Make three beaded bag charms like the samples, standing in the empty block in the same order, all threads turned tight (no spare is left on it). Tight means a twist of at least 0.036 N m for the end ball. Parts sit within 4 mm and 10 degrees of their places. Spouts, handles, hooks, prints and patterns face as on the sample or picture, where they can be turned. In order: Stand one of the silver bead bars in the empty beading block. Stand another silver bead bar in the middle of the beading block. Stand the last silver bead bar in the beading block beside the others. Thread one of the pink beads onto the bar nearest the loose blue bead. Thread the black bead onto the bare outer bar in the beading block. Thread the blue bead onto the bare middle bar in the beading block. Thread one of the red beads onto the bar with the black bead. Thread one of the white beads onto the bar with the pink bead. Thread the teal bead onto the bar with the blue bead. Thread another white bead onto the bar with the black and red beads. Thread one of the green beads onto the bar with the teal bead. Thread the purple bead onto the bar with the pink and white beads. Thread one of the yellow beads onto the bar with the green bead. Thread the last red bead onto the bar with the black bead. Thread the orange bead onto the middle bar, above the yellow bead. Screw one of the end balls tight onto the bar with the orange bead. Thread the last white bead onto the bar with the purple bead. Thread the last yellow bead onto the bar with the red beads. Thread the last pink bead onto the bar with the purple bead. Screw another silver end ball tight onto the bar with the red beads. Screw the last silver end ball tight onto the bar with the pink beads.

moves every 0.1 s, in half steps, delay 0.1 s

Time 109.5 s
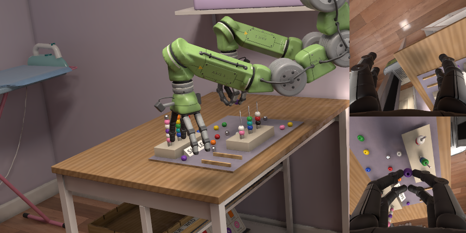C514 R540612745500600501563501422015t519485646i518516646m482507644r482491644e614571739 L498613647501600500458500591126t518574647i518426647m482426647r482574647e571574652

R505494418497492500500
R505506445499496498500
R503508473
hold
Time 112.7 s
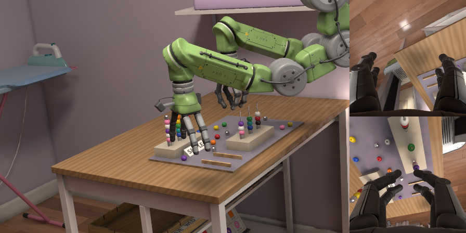C514 R538611736500600500561500421024t519480647i518520646m482520646r482480646e612572737 L498613647501600500458500591126t518574647i518426647m482426647r482574647e571574652

R471524600500524500500
R474530597501524502500
R473536596501526502500
R473542593501526502500
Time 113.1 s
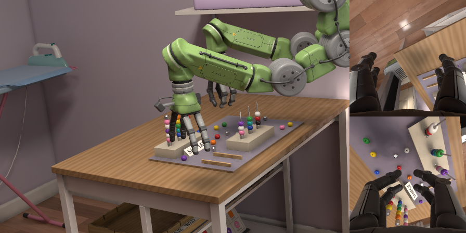C514 R531616757501600499546499411024t519480647i518520646m482520646r482480646e605572745 L498613647501600500458500591126t518574647i518426647m482426647r482574647e571574652

R474548590501524502500
R474556587501522502500
R477564581501518502500
R479570570502514503500i500501500
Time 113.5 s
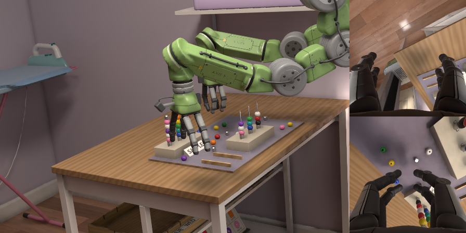C514 R525626776501600499530499405024t519480647i518520646m482520646r482480646e598571754 L498613647501600500458500591126t518574647i518426647m482426647r482574647e571574652

R487564547502510503500
R495550523
R500528507
R501510502
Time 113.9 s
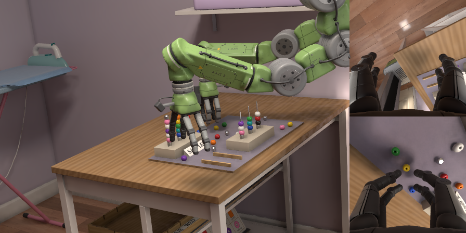C514 R522639787501600499523499403024t519480647i518521646m482520646r482480646e593570760 L498613647501600500458500591126t518574647i518426647m482426647r482574647e571574652

hold
hold
R502512499
R502524499t500503500i500498500m500498500r500502500
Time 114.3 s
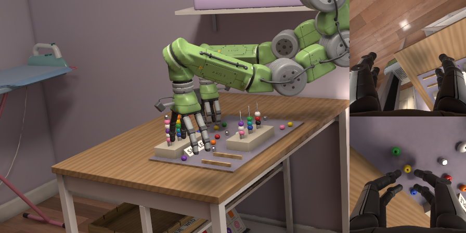C514 R522641788500600500523500403025t519480647i518521646m482520646r482480646e593570760 L498613647501600500458500591126t518574647i518426647m482426647r482574647e571574652

R502530499t500505500i500496500m500496500r500504500
R501526502r500504500
R503516500t500503500i500496500m500496500r500504500
Ri500499500m500499500r500501500
